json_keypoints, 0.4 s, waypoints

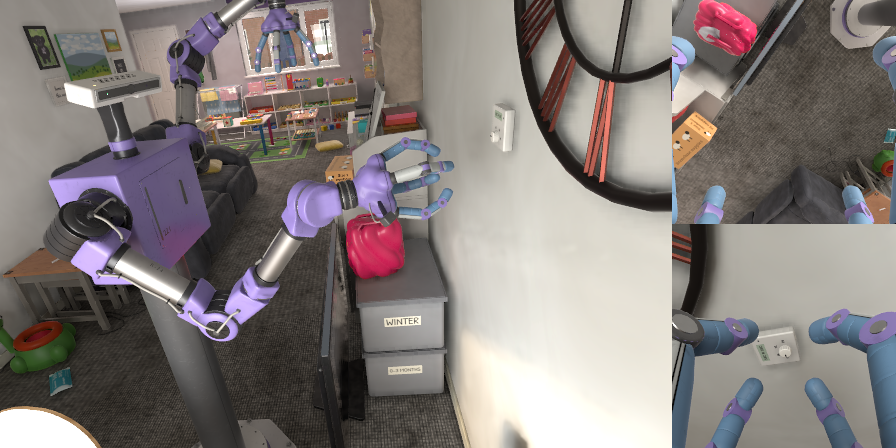R 823 -134 1361, 94 33 7, -24 81 -54, 70, tips 0 -45 179, 44 0 179, 0 44 179, -44 0 179. L 340 566 1558, 0 0 -100, 0 -100 0, 195, tips 0 110 179, 110 0 179, 0 -110 179, -110 0 179. Camera 767 -952 1655, -19 88 -43, 98 15 -12
{"right": {"points": [709.6, -173.2, 1353.1, 833.5, -170.4, 1385.4, 812.0, -98.1, 1336.9], "thumb": [0.0, -45.0, 179.0], "index": [44.3, 0.0, 179.0], "middle": [0.0, 44.2, 179.0], "ring": [-44.3, 0.0, 179.0]}, "left": {"points": [340.0, 565.9, 1677.6, 339.9, 458.6, 1557.2, 339.9, 674.0, 1557.9], "thumb": [0.0, 109.8, 178.8], "index": [109.9, 0.0, 178.8], "middle": [0.0, -109.9, 178.8], "ring": [-109.9, 0.0, 178.8]}}

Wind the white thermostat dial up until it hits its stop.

{"right": {"points": [791.1, -55.5, 1391.1, 915.9, -43.7, 1417.5, 891.4, 15.4, 1354.6], "thumb": [0.0, -43.5, 179.0], "index": [43.0, 0.0, 179.1], "middle": [0.0, 42.9, 179.1], "ring": [-43.0, 0.0, 179.1]}, "left": {"points": [339.6, 566.5, 1677.5, 339.7, 458.8, 1557.4, 339.7, 674.2, 1557.6]}}
